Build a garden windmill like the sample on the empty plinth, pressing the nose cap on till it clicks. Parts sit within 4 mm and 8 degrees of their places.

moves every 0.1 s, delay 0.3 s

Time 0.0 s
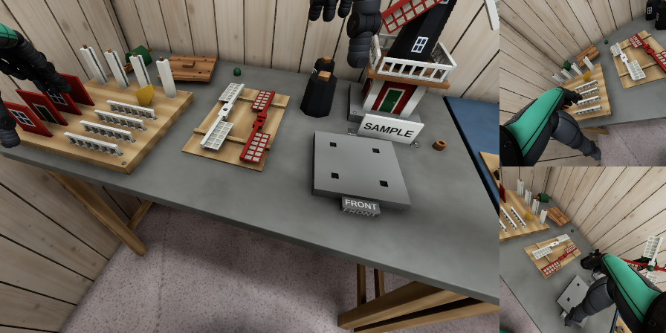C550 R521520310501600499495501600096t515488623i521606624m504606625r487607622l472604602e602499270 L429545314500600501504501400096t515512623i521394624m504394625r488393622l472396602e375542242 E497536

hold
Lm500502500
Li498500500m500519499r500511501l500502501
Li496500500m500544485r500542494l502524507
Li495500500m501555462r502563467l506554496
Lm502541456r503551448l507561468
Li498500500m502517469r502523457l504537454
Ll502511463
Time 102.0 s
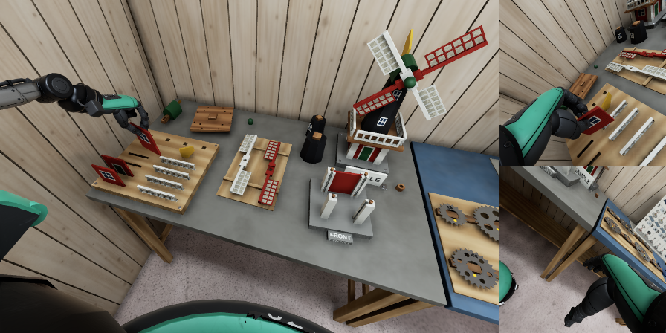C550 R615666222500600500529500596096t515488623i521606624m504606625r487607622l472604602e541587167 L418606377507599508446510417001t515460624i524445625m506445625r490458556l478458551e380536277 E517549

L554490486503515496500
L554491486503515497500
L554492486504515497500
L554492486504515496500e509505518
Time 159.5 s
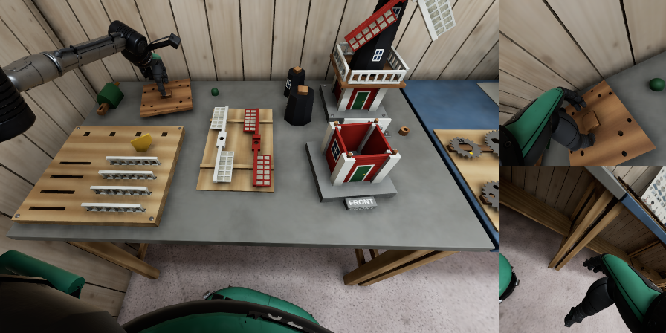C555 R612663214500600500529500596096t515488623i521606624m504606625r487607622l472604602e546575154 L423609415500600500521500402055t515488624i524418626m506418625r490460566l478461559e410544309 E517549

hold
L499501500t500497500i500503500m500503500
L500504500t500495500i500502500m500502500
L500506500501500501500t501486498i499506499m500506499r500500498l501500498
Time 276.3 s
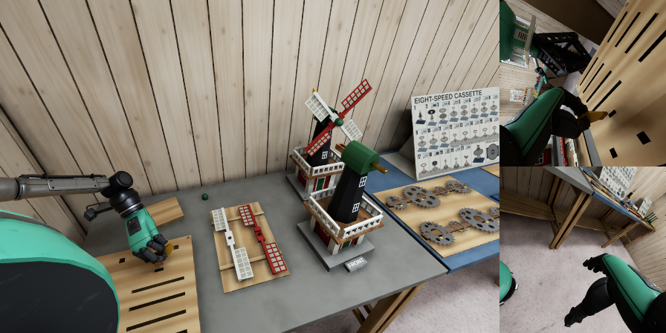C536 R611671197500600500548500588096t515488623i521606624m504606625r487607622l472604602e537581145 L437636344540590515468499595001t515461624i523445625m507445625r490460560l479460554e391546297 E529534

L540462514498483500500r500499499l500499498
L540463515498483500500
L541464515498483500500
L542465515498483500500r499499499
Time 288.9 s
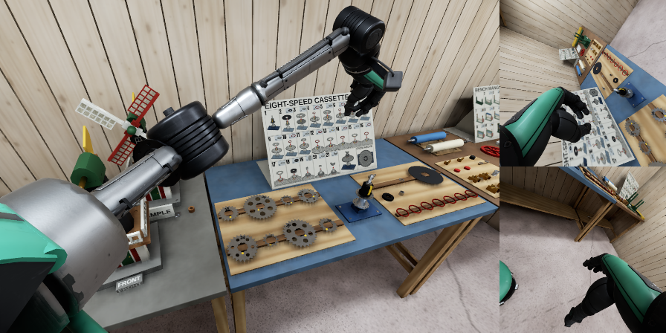C536 R611670197500600500548500588096t515488623i521606624m504606625r487607622l472604602e537581145 L564552384489590542406504467014t515468624i524439625m506439625r490459566l478461559e477542326 E529534

L490498494501498500500t500501500i500498500m500499500
L482497488502496501500t500507500i500493500m500493500
L475502483504492501500t500512500i500488500m500488500
L472507481506488502500t500513500i500487500m500487500
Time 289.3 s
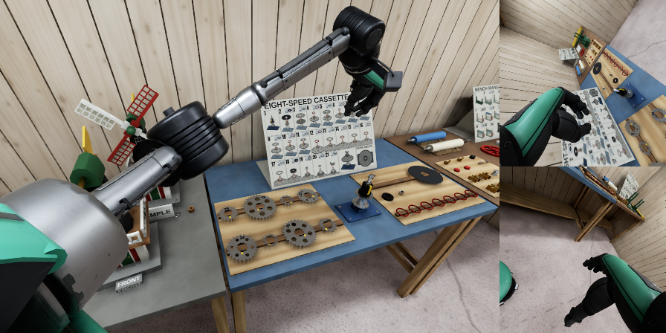C536 R611670197500600500548500588096t515488623i521606624m504606625r487607622l472604602e537581145 L564552384489590542406504467014t515468624i524439625m506439625r490459566l478461559e476542326 E529534

L470511480507484503500
L471512480508482503500i500496500
L472513479508482502500
L472514479507481501500
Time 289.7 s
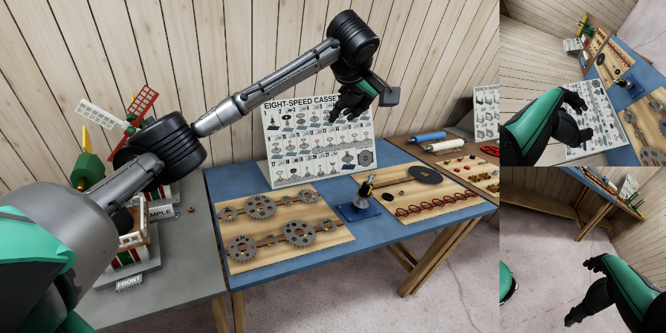C536 R611670197500600500548500588096t515488623i521606624m504606625r487607622l472604602e537581145 L555552378483587546410505457035t515478625i524428625m506428625r490459566l478461559e467546328 E529534

L470515478506481501500
L469516478506481501500
L467517477506481501500e490507499
L467517477505481500500e491506499
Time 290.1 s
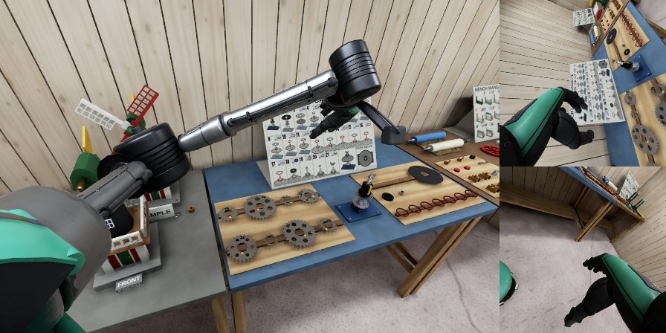C536 R611670197500600500548500588096t515488623i521606624m504606625r487607622l472604602e537581145 L541558368468581549426510434043t514482624i524424625m506424625r490459566l478461559e460551329 E529534

L471515478504483499500e489491502
L475515480503485498500e485460506
L474514482502485498500e484438506
Re499501500 L467518481502483497500e488433500
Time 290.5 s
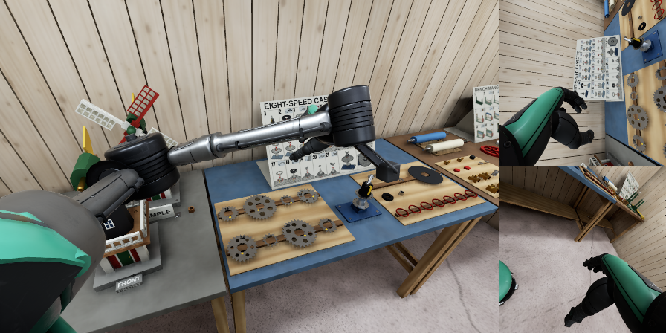C536 R611670197500600500548500588096t515488623i521606624m504606625r487607622l472604602e537581145 L528565360457578546443516420043t514482624i524424625m506424625r490459566l478461559e454555329 E529534

L461522479502481496500e491442495
L456523480502480495500e491455493
L455528483501480495500e490470494
L457529491501482494500e489480494
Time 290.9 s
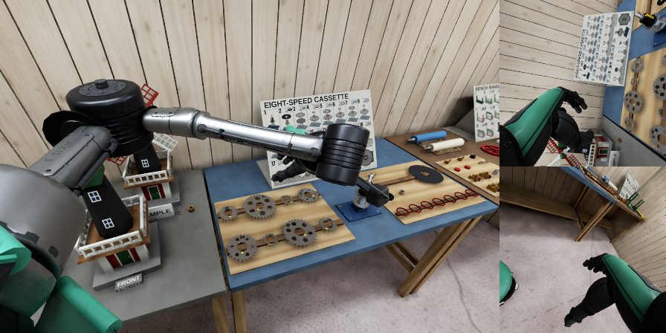C536 R611670197500600500548500588096t515488623i521606624m504606625r487607622l472604602e537581144 L515573350450578539465523409043t514482624i524424625m506424625r490459566l478461559e448534330 E529534

L459530501500483493500e482494496
L461531514500483493500e476506498
L463531524500484492500
L466530532500485491500
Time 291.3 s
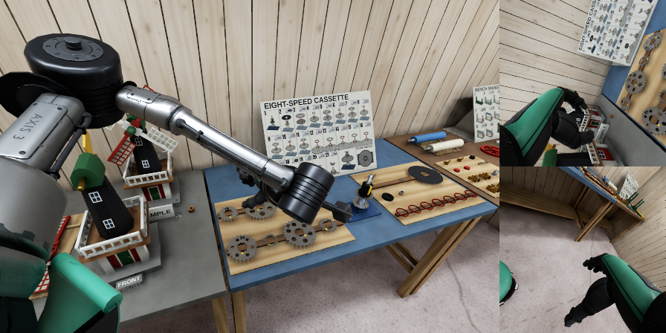C536 R611670197500600500548500588096t515488623i521606624m504606625r487607622l472604602e537581145 L497585344449582527492527404043t514482624i524424625m506424625r490459566l478461559e444520328 E529534

L468529537500485491500
L469527540500486491500
L470527540500487490500
L470527540501487489500
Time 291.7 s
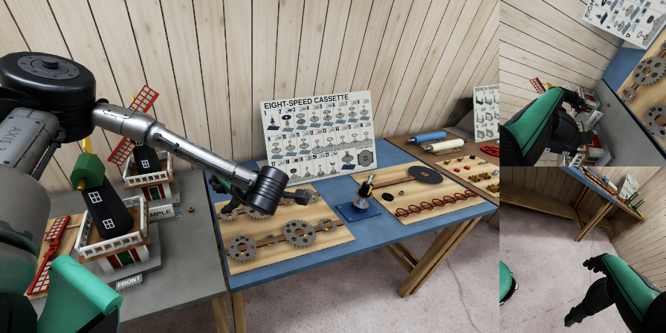C536 R611670197500600500548500588096t515488623i521606624m504606625r487607622l472604602e537581145 L483597352454587517515526405043t514482624i524424625m506424625r490459566l478461559e432525326 E529534

L471527541501488489500
L471527541500488489500e486519494
L470528540500488488500e488517495
L469529539500489488500
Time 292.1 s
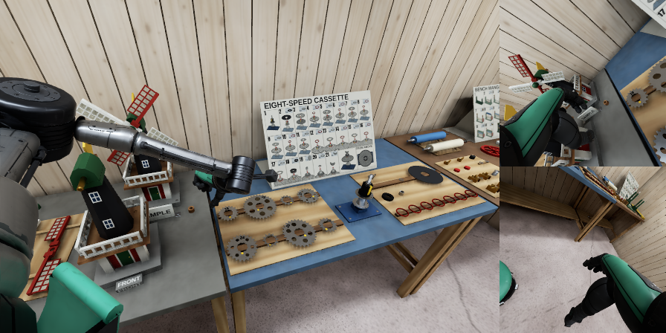C536 R611670197500600500548500588096t515488623i521606624m504606625r487607622l472604602e537581145 L469610371466594507540522411043t514482624i524424625m506424625r490459566l478461559e423532324 E529534

L469529538501489488500
L470530537501489488500
L470532535501490488500
L472535532500491489500
